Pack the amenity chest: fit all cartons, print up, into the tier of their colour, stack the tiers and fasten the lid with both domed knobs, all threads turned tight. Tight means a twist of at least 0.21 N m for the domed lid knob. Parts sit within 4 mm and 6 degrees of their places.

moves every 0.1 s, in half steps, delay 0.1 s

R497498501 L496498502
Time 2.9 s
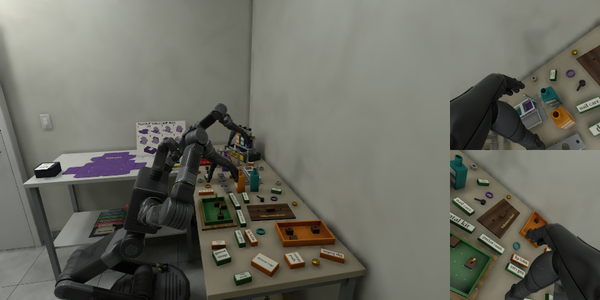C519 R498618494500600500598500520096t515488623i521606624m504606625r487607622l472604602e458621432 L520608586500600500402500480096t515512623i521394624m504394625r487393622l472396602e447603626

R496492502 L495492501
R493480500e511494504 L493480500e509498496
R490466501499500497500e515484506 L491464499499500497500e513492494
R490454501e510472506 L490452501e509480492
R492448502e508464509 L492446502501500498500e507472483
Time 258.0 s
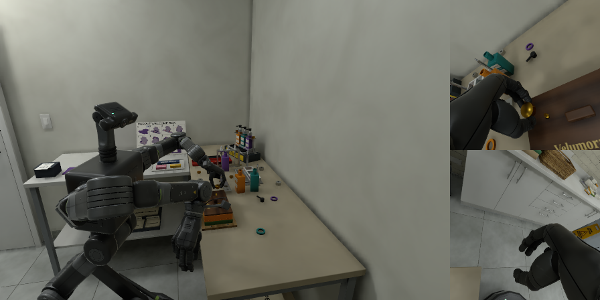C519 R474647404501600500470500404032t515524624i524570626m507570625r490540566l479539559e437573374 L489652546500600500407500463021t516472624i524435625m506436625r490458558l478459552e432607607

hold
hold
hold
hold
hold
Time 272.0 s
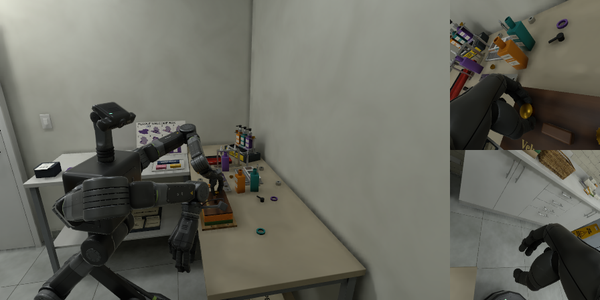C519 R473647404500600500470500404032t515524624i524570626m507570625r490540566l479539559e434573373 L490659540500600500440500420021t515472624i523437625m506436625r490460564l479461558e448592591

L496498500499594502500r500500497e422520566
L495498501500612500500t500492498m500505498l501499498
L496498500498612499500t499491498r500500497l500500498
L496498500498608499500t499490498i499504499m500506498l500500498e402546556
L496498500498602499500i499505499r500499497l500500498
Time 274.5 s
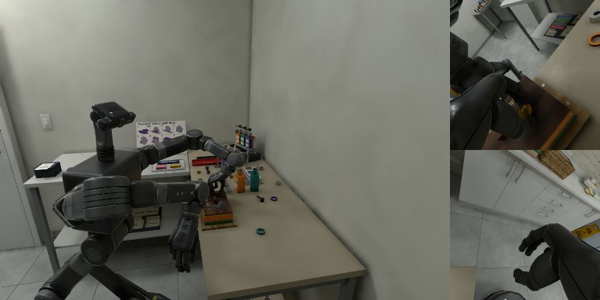C519 R473647404500600500470500404032t515524624i524570626m507570625r490540566l479539559e434572373 L490659541500600500596500473019t514472624i523438625m507436626r490457556l478458551e458598582

L498498496500562500500
hold
L498498496501504498500
hold
Lt499491498i500503499
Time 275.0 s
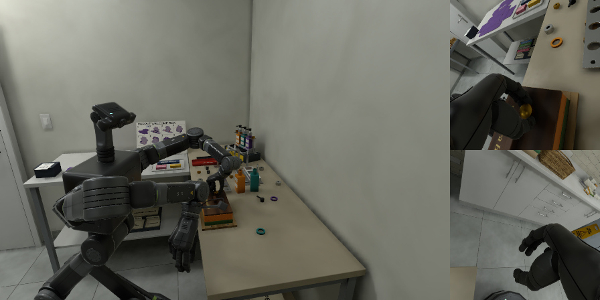C519 R473647404500600500470500404032t515524624i524570626m507570625r490540566l479539559e433573373 L490659541500600500580501440019t514472624i523438625m507436625r490457556l478458551e460595578

L498496496498488499500t500496499i500501500m500503499
L497496498498472499500t500501500i499500500m500499500
L497494498498442499500i500499500e496500511
L497494498500414500500t500502500i500498500m500499500
L498492499500394500500t500502500i500498500m500498500
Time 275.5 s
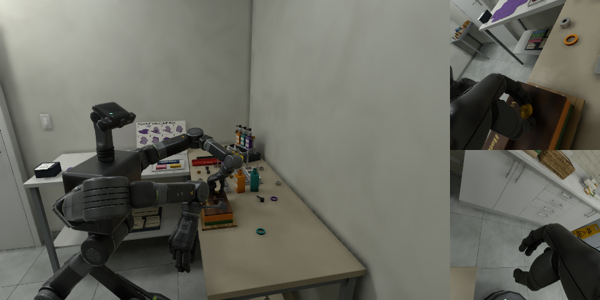C519 R473647404500600500470500404032t515524624i524570626m507570625r490540566l479539559e433573373 L490659540500600500593500463024t514474624i524436625m507434626r490457556l478458551e459595579

L498494499500390500500t500503500i499498500m500497500e470512543
L499494502500388500500i499498500
L497494501500390500500t500501500i500498499e451504557
L497494501500390500500i500500499
L498496499501390498500i500499500m500499500r500500501l500500501
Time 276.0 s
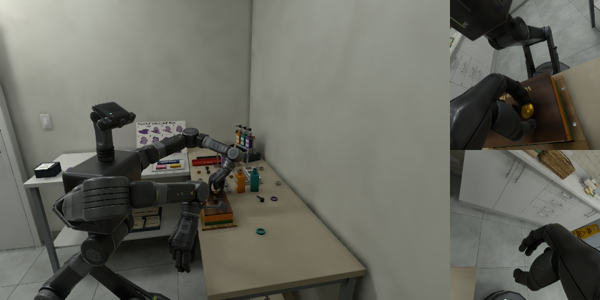C519 R473647404500600500470500404032t515524624i524570626m507570625r490540566l479539559e433573373 L490658540499600500585500553029t514476624i523433625m507431626r490457556l478458551e451598589

Re501502503 L498498499501388498500m500498499r500501502l500502504e423510564
L498498499500390500500t501500500i500498500r500503504l500501503
L496498500500390500500i501499500r500502505l501502503
L496496500500390500500i501499500l501502503
L497496498499394497500l501502503e421514537
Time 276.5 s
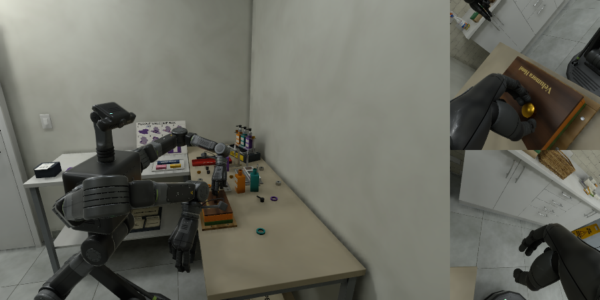C519 R473647404500600500470500404032t515524624i524570626m507570625r490540566l479539559e433572374 L490658541499600501505499600031t515476624i524431625m507429625r490460561l478460555e433600604

L498496496499400497500m500501500r500500502
L498498496500408500500r500500502l501500502
L499500497499412502500r500500502
L499500497500414500500r500500502
L499500497501414498500r500500502l500499501
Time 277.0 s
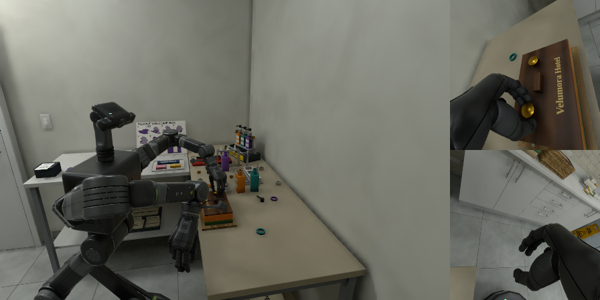C519 R473647404500600500470500404032t515524624i524570626m507570625r490540566l479539559e434572374 L489658541499600500431499572031t515476624i524431625m507430625r490460564l479462558e418604611

L498500499501412498500
L500500500500408500500
L501502498500404500500
L502502497500400500500
L501502498500396500500
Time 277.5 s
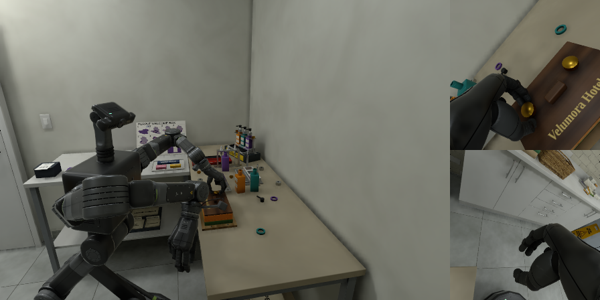C519 R473647404500600500470500404032t515524624i524570626m507570625r490540566l479539559e434572374 L489659541499600500400499503031t515476624i524431625m507430625r490460566l479461559e422603609

L501500498500390500500
L501498498503388499500
L499498497502394501500e595472421
L497498498502430501500
L497498501502470501500
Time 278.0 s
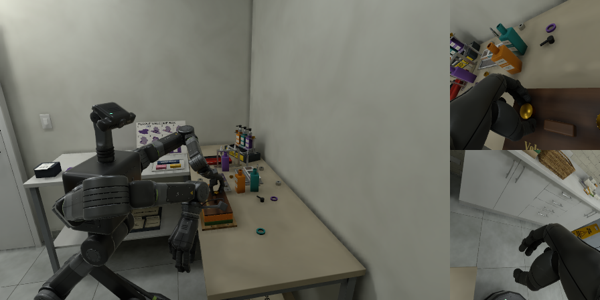C519 R473647404500600500470500404032t515524624i524570626m507570625r490540566l479539559e434572374 L490659540500600499435500424031t515476624i524431625m507430625r490460566l479461559e445595595

hold
L497498501
hold
Lt500496500i500504500m500504500
hold
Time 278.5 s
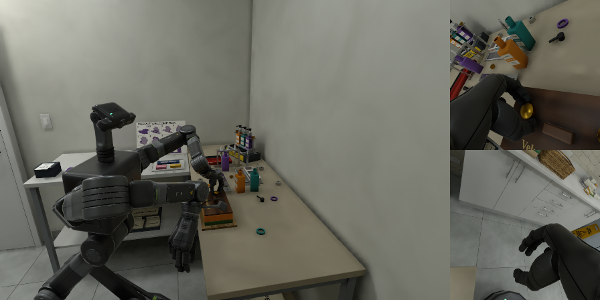C519 R473647404500600500470500404032t515524624i524570626m507570625r490540566l479539559e433572373 L490659541500600500440500420030t515476624i524431625m507430625r490460566l479461559e448594592

Lm500504500
Lt500502500i500504500m500504500
Lm500504500
Li500504500m500502500
Li500504500m500499500
Li500502500
Lt500496499i499501499m499503499
Lt501491499i499502499m499505499r500500497l500500498
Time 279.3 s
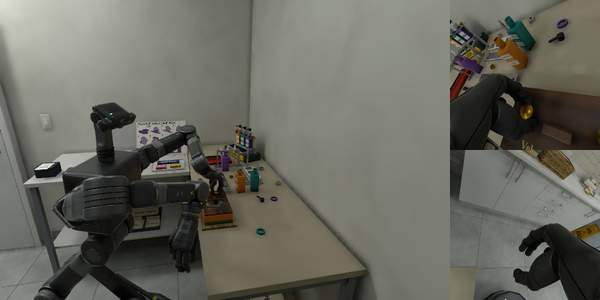C519 R473647404500600500470500404032t515524624i524570626m507570625r490540566l479539559e433572374 L490659541500600500440500420024t515476624i524438625m507435625r490460566l479461559e448594592

Lt501489498i499504499m500506498
Lt500494499i499503499m500504499r500500497l501500497
L497498498500524500500t500494499i499504499m500505499r500500497
L497498498500566500500r500500497l501499498
L496498500500600500500r500500497l500500498
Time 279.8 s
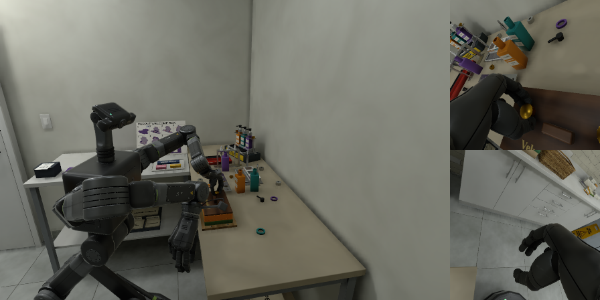C519 R473647404500600500470500404032t515524624i524570626m507570625r490540566l479539559e433572373 L490659540500600500437500423021t515473624i524438625m506437625r490460562l479461556e447594593

L496498500498612499500t500493499i499505499m500505498r500500497l500500498e396532576
L496498500498612499500t500492498l500500498
L494498499500606500500t499491497i499506498m500506497r500499498l500499498
L496500500500602500500t499491498r500499498
L496500500498596499500t498492498i499507498l500499499
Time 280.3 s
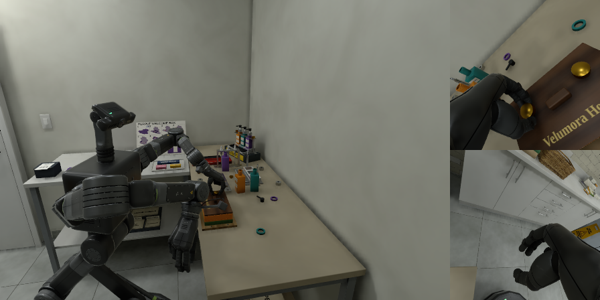C519 R473647404500600500470500405032t515524624i524570626m507570625r490540566l479539559e433572374 L490659540499600500400499491020t516472624i523437626m506437626r490460559l479460553e425602608

L496498500498592499500r499499499l500499499
L495498501498588499500
L495498501498586499500
L496498502499586502500r500499499l500499499
L496498502499590502500
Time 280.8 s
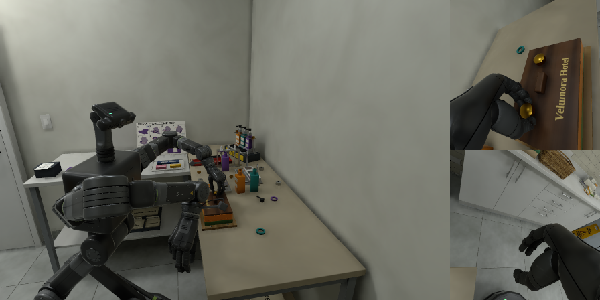C519 R473647404500600500470500405032t515524624i524570626m507570625r490540566l479539559e434572374 L489659540500600500424500565020t515472624i524437625m506436625r490458557l478459552e417606611

L497498501499594502500
L496500502500600500500
L496498502500606500500
L496498502499612502500e584484454
L497500501499614502500
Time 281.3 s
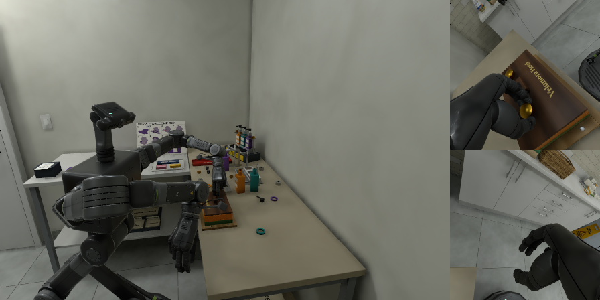C519 R473647404500600500470500404032t515524624i524570626m507570625r490540566l479539559e433572374 L489659540501600500504500600020t515472624i524437625m507436625r490458556l478458551e429604606

L496500502502618501500
L497498501502616501500e583490433
L499498502502616501500e576478429
L499498502502614501500t500494499i500505499r500499500
L500498500500614500500t500495499i500503499m500505498e550488441
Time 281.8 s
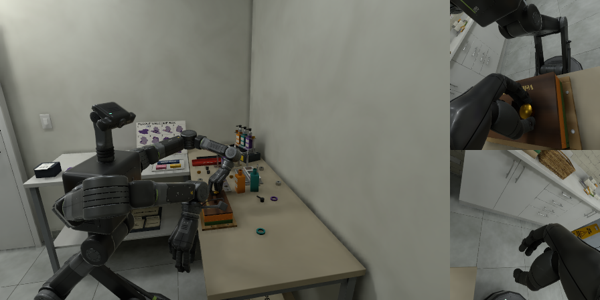C519 R473647404500600500470500404032t515524624i524570626m507570625r490540566l479539559e433572374 L489659541500600500585500552020t514472624i523438625m506437625r490458556l478458551e450601592

L498498499500614500500
L498498499500614500500t500493498m500506498e531478455
L499498497500614500500t500494499m500505499e523460460
Re501498503 L498498499500590500500e513458470
L498498499500548500500
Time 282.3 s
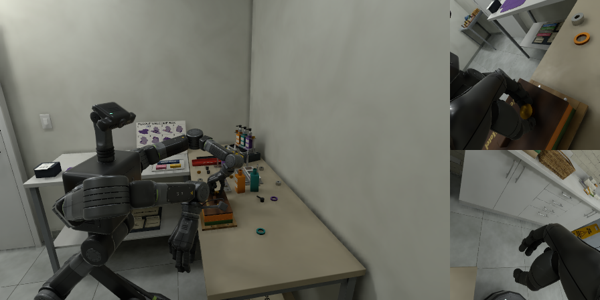C519 R473647404500600500470500404032t515524624i524570626m507570625r490540566l479539559e434572374 L489659541500600500591500458020t514473624i524438625m507437625r490457556l478458551e459596579

hold
L498498499500502500500
hold
L498498499500496500500t500495499m500503499
L498498499500484500500t500498500i500501500m500501500
